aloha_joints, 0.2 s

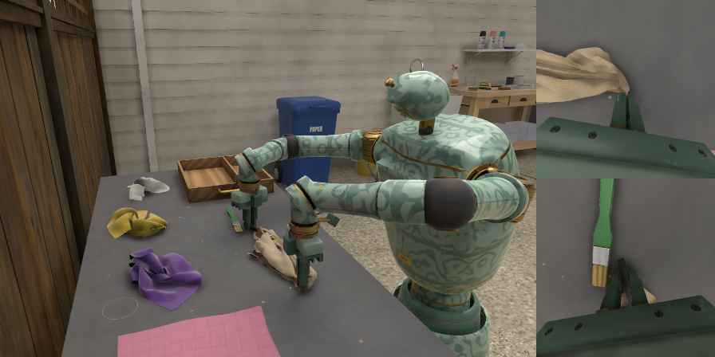R joints 99 45 -80 94 122 -115 -25, 580 -245 16, 0 1 -100, -93 -36 0, 15. L joints 124 27 -110 95 130 -91 91, 559 117 41, 0 0 -100, 1 100 0, 2. Torso joints 164. Base. Camera 886 816 563, -31 -89 -33, -94 33 0
[2.158, 0.467, -1.923, 1.660, 2.277, -1.595, 1.584, 0.02, 1.727, 0.785, -1.404, 1.640, 2.134, -2.000, -0.433, 0.14, 0.164, 0.000, 0.000, 0.000]

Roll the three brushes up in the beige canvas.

[2.158, 0.467, -1.923, 1.660, 2.277, -1.594, 1.584, 0.03, 1.732, 0.796, -1.405, 1.641, 2.140, -2.002, -0.422, 0.08, 0.164, 0.000, 0.000, 0.000]
